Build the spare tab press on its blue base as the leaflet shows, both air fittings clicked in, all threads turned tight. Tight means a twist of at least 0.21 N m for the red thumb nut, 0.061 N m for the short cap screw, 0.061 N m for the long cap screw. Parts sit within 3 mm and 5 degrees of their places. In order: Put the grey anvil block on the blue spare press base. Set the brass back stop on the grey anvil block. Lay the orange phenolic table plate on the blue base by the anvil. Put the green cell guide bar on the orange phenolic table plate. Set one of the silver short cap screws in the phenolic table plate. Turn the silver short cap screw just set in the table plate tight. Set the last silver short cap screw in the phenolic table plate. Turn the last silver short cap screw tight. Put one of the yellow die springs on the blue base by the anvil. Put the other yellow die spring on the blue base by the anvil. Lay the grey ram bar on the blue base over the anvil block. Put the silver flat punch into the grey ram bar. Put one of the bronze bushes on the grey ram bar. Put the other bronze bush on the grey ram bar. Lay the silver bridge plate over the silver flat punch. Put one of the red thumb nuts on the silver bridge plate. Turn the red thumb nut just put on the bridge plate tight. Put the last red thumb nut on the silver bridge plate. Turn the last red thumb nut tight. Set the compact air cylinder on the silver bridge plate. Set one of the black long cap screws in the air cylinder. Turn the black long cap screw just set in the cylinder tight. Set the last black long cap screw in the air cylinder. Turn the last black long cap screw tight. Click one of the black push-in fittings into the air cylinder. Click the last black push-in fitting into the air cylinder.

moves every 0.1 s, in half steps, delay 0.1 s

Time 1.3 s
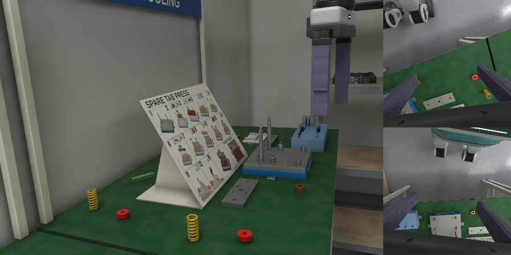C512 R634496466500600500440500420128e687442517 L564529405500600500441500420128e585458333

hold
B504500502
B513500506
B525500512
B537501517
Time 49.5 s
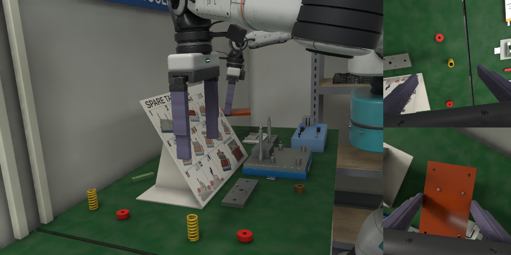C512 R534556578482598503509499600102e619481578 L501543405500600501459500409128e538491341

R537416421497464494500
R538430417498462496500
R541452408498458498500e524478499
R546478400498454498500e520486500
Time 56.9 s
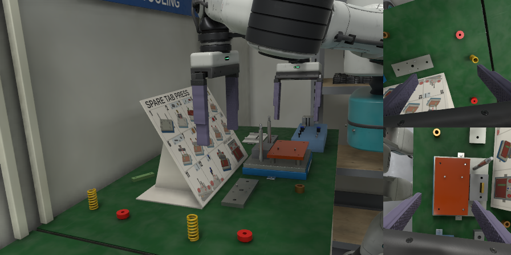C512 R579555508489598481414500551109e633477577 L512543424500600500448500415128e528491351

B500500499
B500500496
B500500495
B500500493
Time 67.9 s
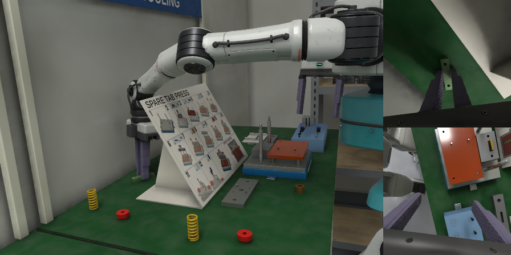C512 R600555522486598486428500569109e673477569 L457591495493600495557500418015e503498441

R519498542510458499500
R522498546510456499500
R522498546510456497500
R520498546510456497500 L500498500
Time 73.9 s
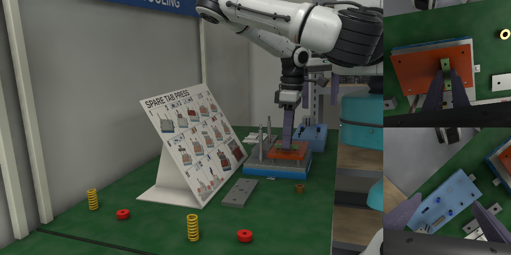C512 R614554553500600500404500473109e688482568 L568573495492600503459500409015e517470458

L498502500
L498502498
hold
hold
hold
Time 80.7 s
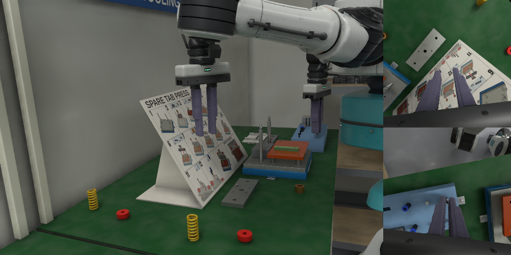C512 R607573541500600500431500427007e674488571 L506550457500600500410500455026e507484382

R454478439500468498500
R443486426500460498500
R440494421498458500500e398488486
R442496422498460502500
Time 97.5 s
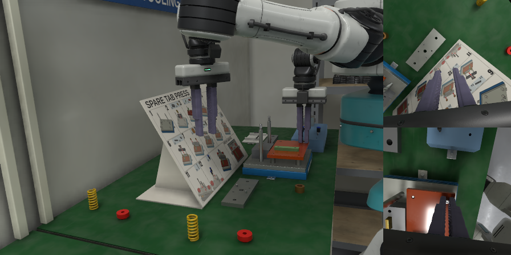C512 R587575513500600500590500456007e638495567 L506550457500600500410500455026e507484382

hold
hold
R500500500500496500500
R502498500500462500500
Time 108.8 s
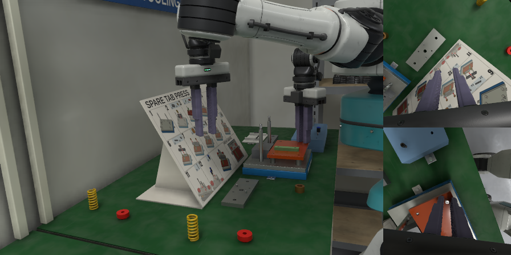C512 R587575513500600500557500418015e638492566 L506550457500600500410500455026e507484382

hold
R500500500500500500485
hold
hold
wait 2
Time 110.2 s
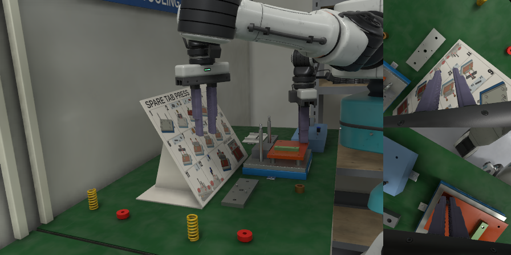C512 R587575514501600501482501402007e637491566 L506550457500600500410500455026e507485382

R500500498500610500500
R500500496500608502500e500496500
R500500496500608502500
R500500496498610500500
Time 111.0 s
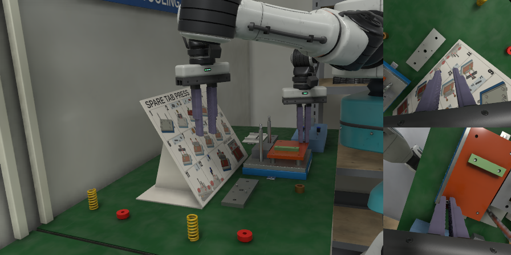C512 R587575514501600500404501527007e638493566 L506550457500600500410500455026e507485382

R496500497498610502500
R496500497498608502500
R496498497500608502500
R496498497500610502500
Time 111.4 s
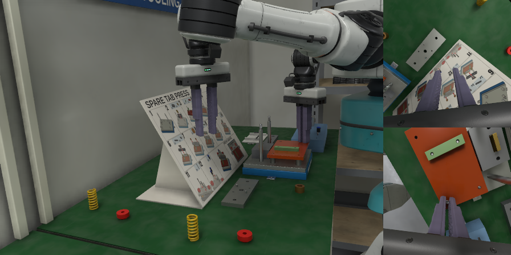C512 R587575514501600500454500589007e638493566 L506550457500600500410500455026e507485382

R496498497500610502500
R496498498500610502500e500500500
R496498498500610502500
R496498498500608502500
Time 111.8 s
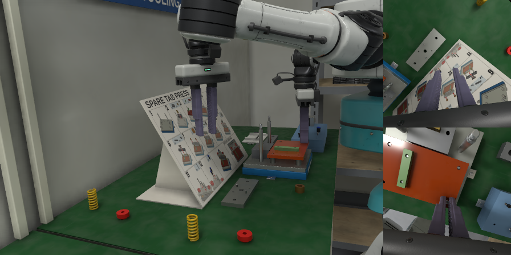C512 R587575513501600500535500594007e638494567 L506550457500600500410500455026e507485382

R496498498500608502500
R496498498500610502500e500500500
R496498500500610502500
R496498500500608502500
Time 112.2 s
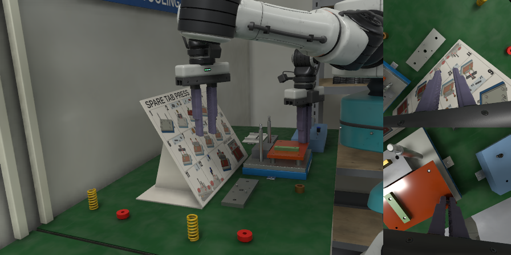C512 R587575513500600500593500538007e638495567 L506550457500600500410500455026e507485382

R496498500500608502500
R496498500500592500500
R498498500500550500500
hold
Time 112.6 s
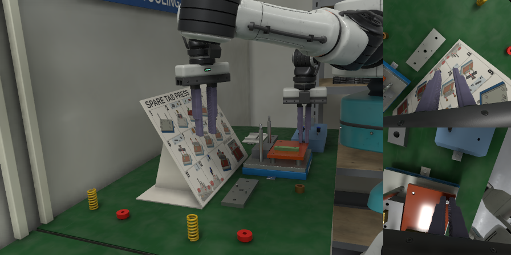C512 R587575513500600500593500462007e638496567 L506550457500600500410500455026e507485382

R498498500500502502500
hold
hold
R498498500500500500510
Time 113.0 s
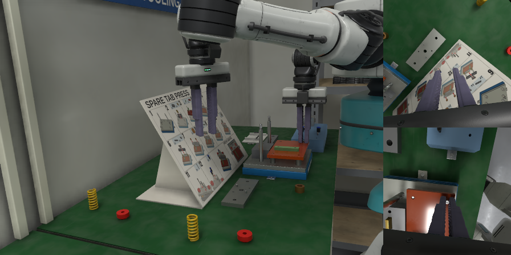C512 R587575513500600500590500456007e638496567 L506550457500600500410500455026e507485382

R498498500500500500508
hold
hold
hold
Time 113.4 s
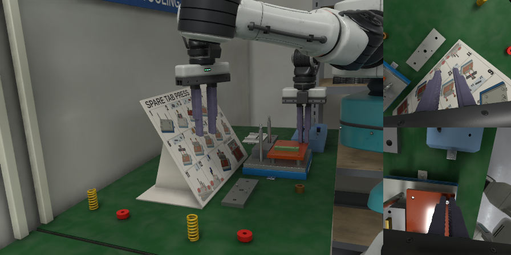C512 R587575513500600500590500456013e638496567 L506550457500600500410500455026e507485382

hold
R502500500500482500500e500492500
R500500500500440500500
R500502500500406500500
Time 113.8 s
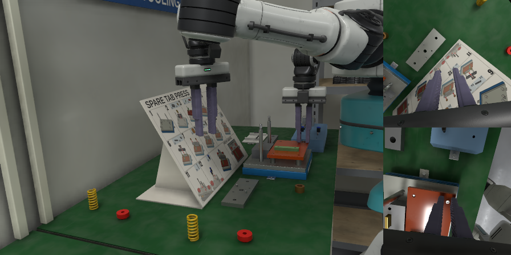C512 R587575513500600500594500466015e638496567 L506550457500600500410500455026e507484382

R500502500500392500500
R500500500500390500500
R500498500500390500500e498490498
R500500500500390500500
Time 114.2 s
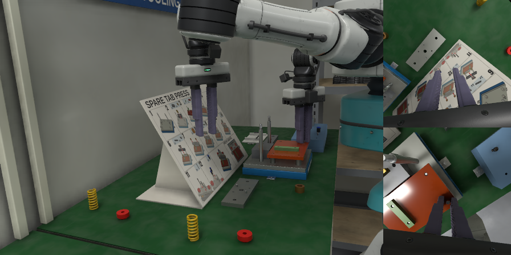C512 R587575513500600500589500545015e638495567 L506550457500600500410500455026e507484382

R500500500500392502500
R500500500500392500500
R500500500500390500500
R500500500500390500500e500492500
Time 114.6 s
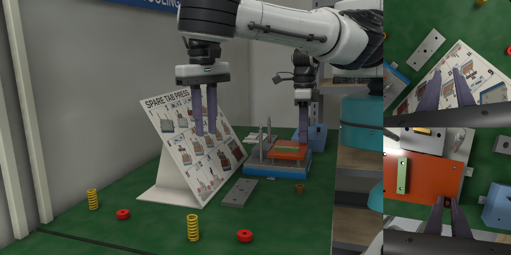C512 R587575513500600500528500596015e638494567 L506550457500600500410500455026e507484382

R500500500500392500500
R500500500500390500500
R500500500500390500500
R500500500500392500500e500494500
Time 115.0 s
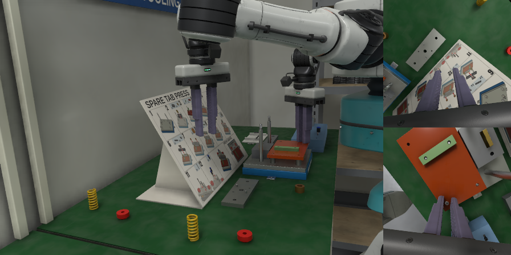C512 R587575513500600500448500585015e638493566 L506550457500600500410500455026e507484382

R500500500500392500500
R500500500500390500500
R500500500500390500500
R500500500500390500500e498494498
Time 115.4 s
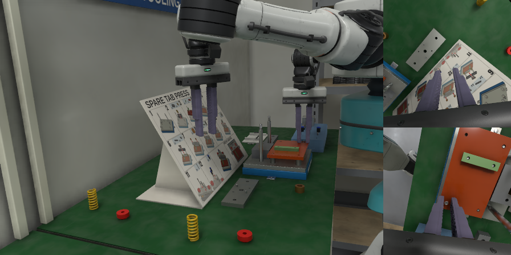C512 R587575513500600500402500519015e638493566 L506550457500600500410500455026e507484382

R500500500500392500500
R500500500500392500500
R502500500500390498500
R500500500500390500500
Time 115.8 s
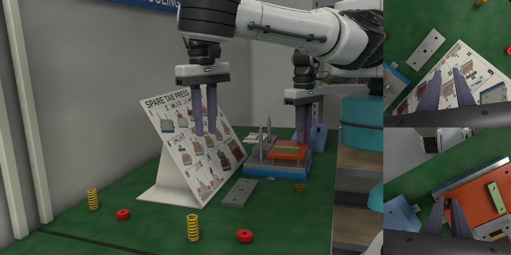C512 R587575513500600500419500441015e638492566 L506550457500600500410500455026e507484382

R500500500500390500500e498492498
R500500500500392500500
R500500500500392500500
R500500500500390500500
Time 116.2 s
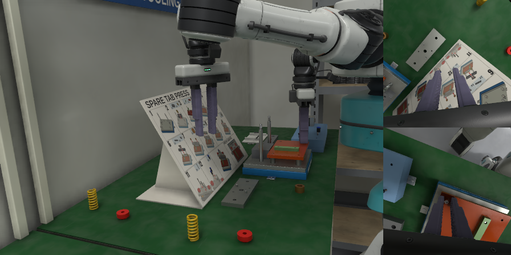C512 R587575513500600500489500401015e637491566 L506550457500600500410500455026e507484382

R500500500500390500500
R500500500500408500500
R500500500500450500500
hold
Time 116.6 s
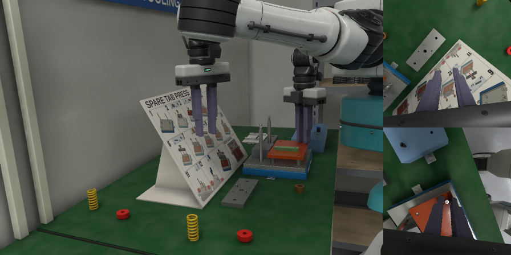C512 R587575513500600500557500418015e637492566 L506550457500600500410500455026e507484382

hold
R500500500502500500485
hold
hold
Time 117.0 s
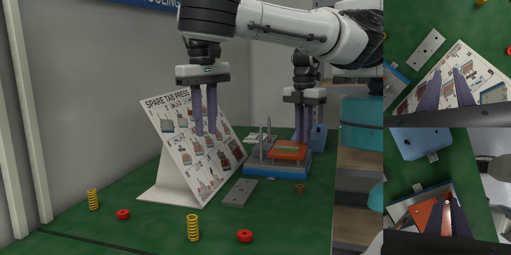C512 R587575513500600501559500420013e637491566 L506550457500600500410500455026e507484382

R500500500
R500500500498504500500
R500500500500538500500e500494500
R500500500500582500500
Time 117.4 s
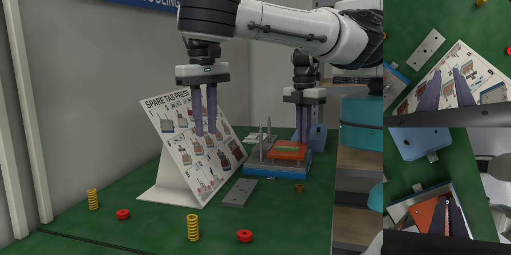C512 R587575513500600500555500417007e637491566 L506550457500600500410500455026e507484382

R500500500500604500500
R500500500500608500500
R502500498500608500500
R502500498500610500500e500498500
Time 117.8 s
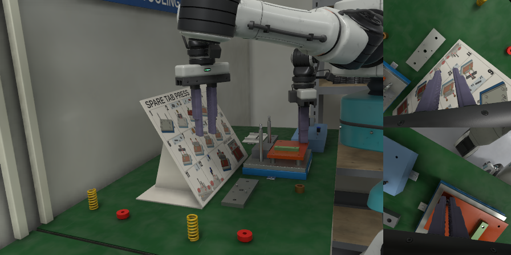C512 R587575514500600500482500402007e637492566 L506550457500600500410500455026e507484382

R502500498500610500500
R502500496500608500500
R500500496498608500500
R500500496498610500500e500500500
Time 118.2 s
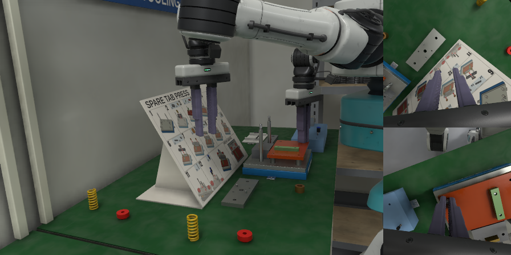C512 R587575514501600501415501447007e637492566 L506550457500600500410500455026e507484382

R499500494498610500500
R499500494498608500500
R497500494498608500500
R497500494498610502500e502500500
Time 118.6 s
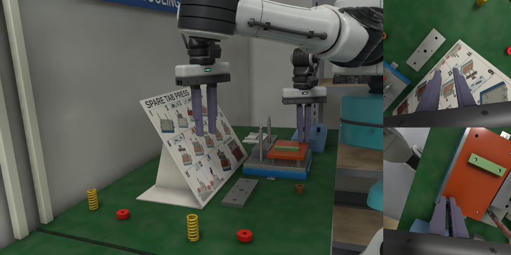C512 R587575514501600500404501527007e638492566 L506550457500600500410500455026e507484382

R495500495498610502500
R495500495500608502500
R495500495500608502500
R494500497498610502500
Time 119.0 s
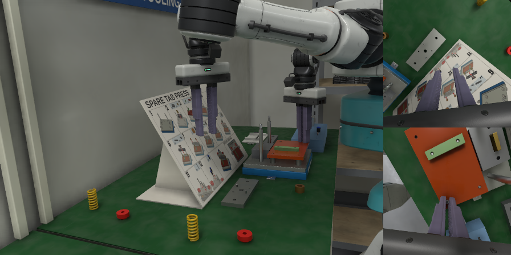C512 R587575514501600500454500589007e638493566 L506550457500600500410500455026e507484382

R494500497498610502500e502502500
R494500497500610502500
R494500499500608502500
R494500499500608504500
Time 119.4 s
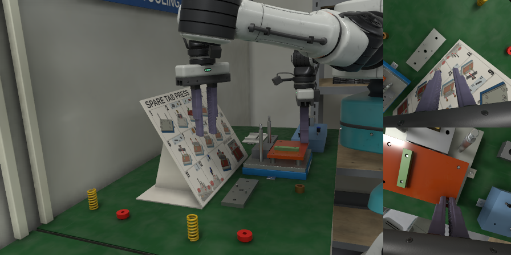C512 R587575513501600499535500594007e638493567 L506550457500600500410500455026e507485382

R494500499502610502500
R494500501500610502500
R494500501500610502500e500500500
R494500501500610502500
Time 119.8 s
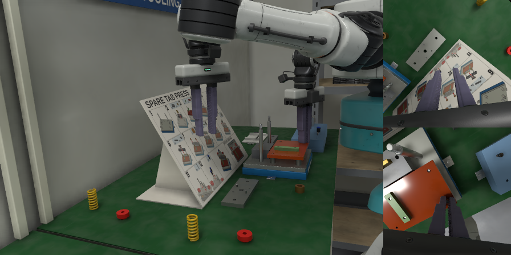C512 R587575513500600499593500537007e638495567 L506550457500600500410500455026e507485382

R496500502502608502500
R496500502502606500500
R498500502500572500500
R498500502500528502500
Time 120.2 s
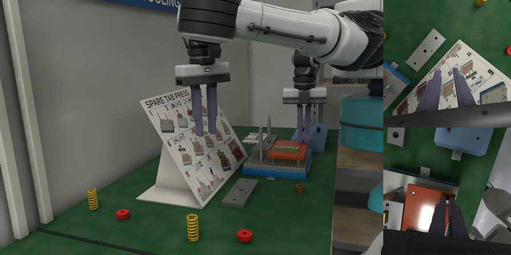C512 R587575513500600500592500461006e638496567 L506550457500600500410500455026e507485382

hold
hold
R498500502500500500510
R498500502502500500508
hold
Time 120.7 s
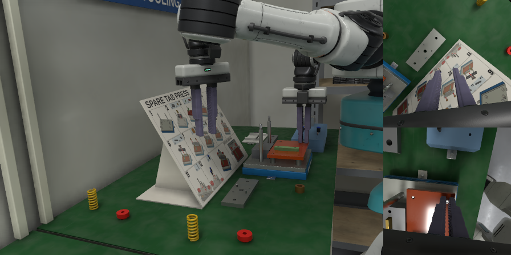C512 R587575513500600500590500455006e639496567 L506550457500600500410500455026e507485382

hold
R500500500500500500500
hold
R500500500500496500500
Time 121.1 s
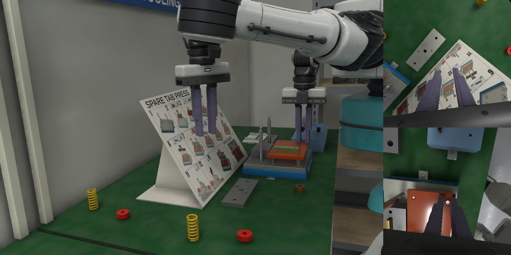C512 R587575513500600501590501455014e638496567 L506550457500600500410500455026e507485382

R500502500500462500500e500494500
R500502500500420500500
R500500500500396500500
R500500500500390500500
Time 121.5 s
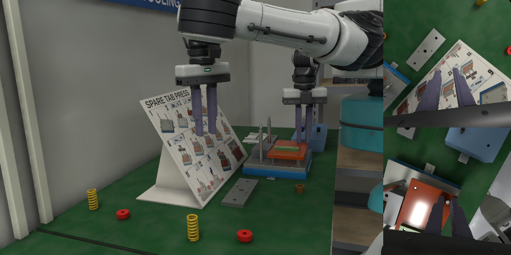C512 R587575513500600500600501494014e638495567 L506550457500600500410500455026e507485382

R500500500500390500500e498492498
R500500500502392500500
R500500500500392502500
R500500500500390500500
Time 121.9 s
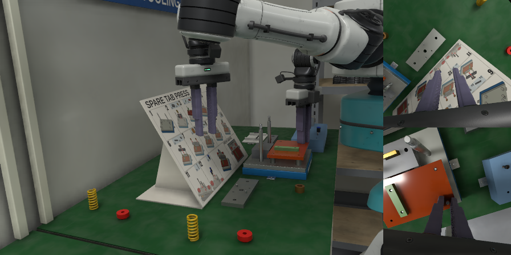C512 R587575513499600501572500569014e638494566 L506550457500600500410500455026e507484382

R500500500500390500500e500492500
R500500500500390500500
R500500500500392500500
R500500500500392500500
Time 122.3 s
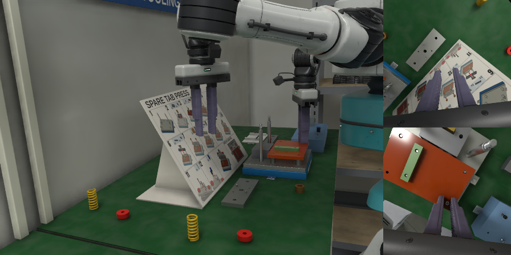C512 R587575513499600500497500600014e638493567 L506550457500600500410500455026e507484382

R500500500500390500500
R500500500500390500500
R500500500500390500500e498492498
R500500500500390500500
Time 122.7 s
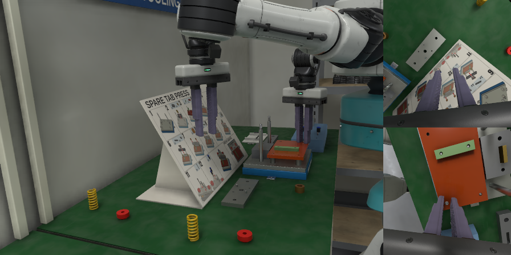C512 R587575513500600500424500566014e638493567 L506550457500600500410500455026e507484382

R500500500500392500500
R500500500500392500500
R500500500500390500500
R500500500500390500500
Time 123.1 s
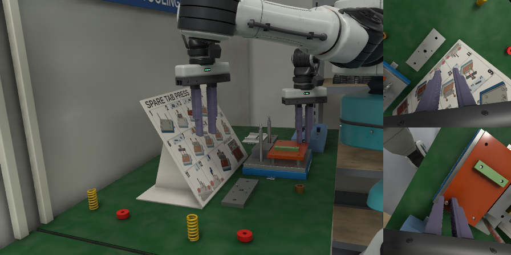C512 R587575513500600499401500489014e638492566 L506550457500600500410500455026e507484382

R500500500500390500500e500492500
R500500500500392500500
R500500500502392500500
R500500500500390500500
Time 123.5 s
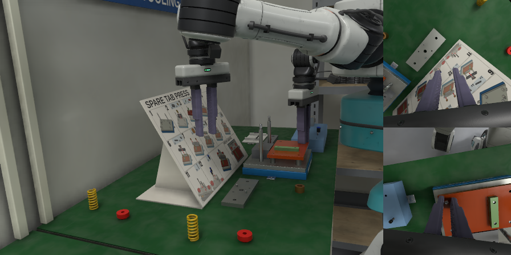C512 R587575513500600500441500419014e638491566 L506550457500600500410500455026e507484382

R500500500500390500500
R500500500500392500500e498494498
R500500500500390500500
R500500500500392500500
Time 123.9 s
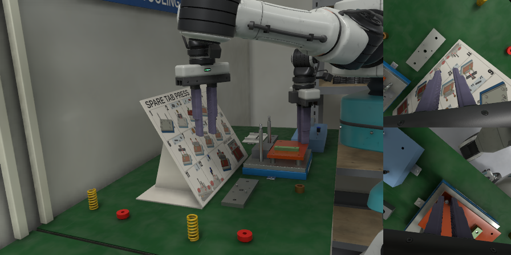C512 R587575513500600500520500402014e637491566 L506550457500600500410500455026e507484382

R500500500500428500500
R500500500502472500500
hold
hold
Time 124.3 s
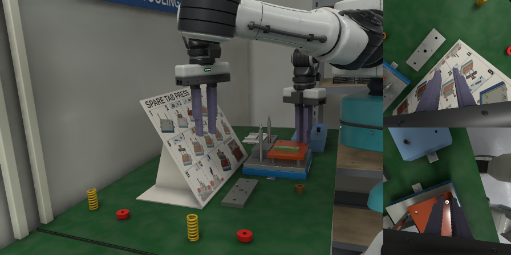C512 R587575513501600500559500419014e637491566 L506550457500600500410500455026e507484382

R500500502500500500485
hold
R500500500
hold
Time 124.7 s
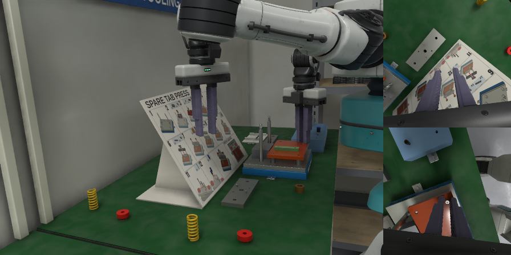C512 R587575513501600500559500419007e637491566 L506550457500600500410500455026e507484382

R500500500500504500500
R500500500500538500500
R500500500500580502500
R500500500500604502500e502494500
